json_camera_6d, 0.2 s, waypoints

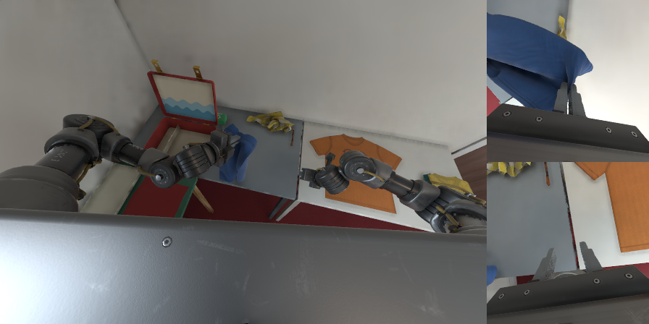R 287 59 728, 2 2 100, 98 21 -2, 46. L -26 -83 594, 52 -39 76, 19 -81 -55, 5. Base. Head 3 61. Camera 805, 0 -48 -88
{"right": {"position": [0.287, 0.059, 0.728], "rotation": [0.208, -0.978, 0.013, 0.978, 0.208, -0.019], "gripper": 0.046}, "left": {"position": [-0.026, -0.083, 0.594], "rotation": [-0.830, -0.437, 0.347, 0.195, -0.810, -0.554], "gripper": 0.005}, "base": [0.000, 0.000, 0.000], "head": [0.053, 1.066]}

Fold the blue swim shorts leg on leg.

{"right": {"position": [0.287, 0.059, 0.728], "rotation": [0.213, -0.977, 0.016, 0.977, 0.213, -0.020], "gripper": 0.046}, "left": {"position": [-0.026, -0.083, 0.594], "rotation": [-0.830, -0.436, 0.347, 0.193, -0.809, -0.556], "gripper": 0.000}, "base": [-0.001, 0.000, 0.000], "head": [0.062, 1.063]}
